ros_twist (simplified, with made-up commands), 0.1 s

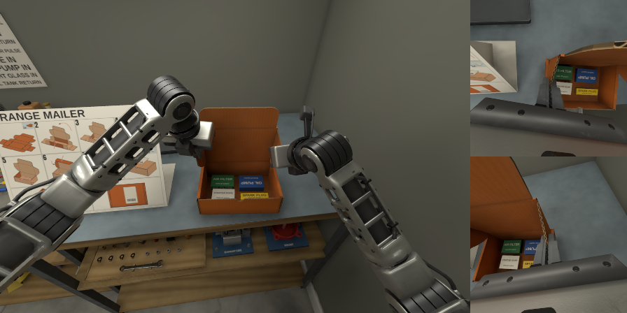R 520 -126 1019, 75 11 -66, 17 -98 2, 2. L 517 100 1029, 41 -3 -91, -13 -99 -2, 2. Base. Head 0 41. Camera 124 0 1361, 75 0 -66, 0 -100 0

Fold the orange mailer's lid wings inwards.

right_twist: {linear: {x: -0.012, y: 0.032, z: -0.010}, angular: {x: 0.11, y: -0.08, z: -0.68}}
right_gripper: {position: 0.000}
left_twist: {linear: {x: -0.008, y: -0.032, z: -0.006}, angular: {x: -0.10, y: -0.08, z: 0.67}}
left_gripper: {position: 0.000}
cmd_vel: {linear: {x: 0.000, y: 0.000}, angular: {z: 0.00}}
head: {pan: 0.00, tilt: 0.00}
